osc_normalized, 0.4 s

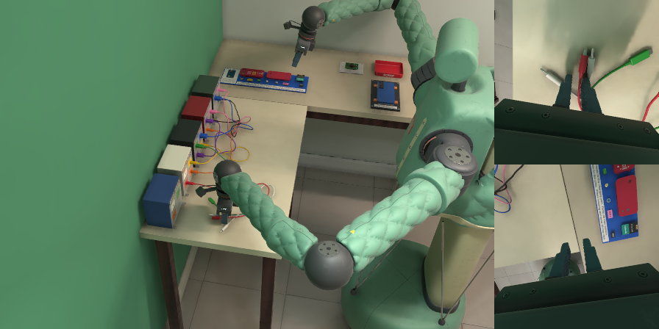R 590 -423 201, 26 0 -97, -2 -100 0, 23. L 745 294 15, 5 0 -100, 5 -100 0, 17. Base. Camera 492 1458 1366, 11 -72 -68, -99 -16 1

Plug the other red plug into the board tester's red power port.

[0.000, 0.000, 0.000, 0.000, 0.000, 0.000, 0.58, -0.001, 0.015, -0.007, -0.004, 0.000, 0.063, 0.69, 0.000, 0.000, 0.000]
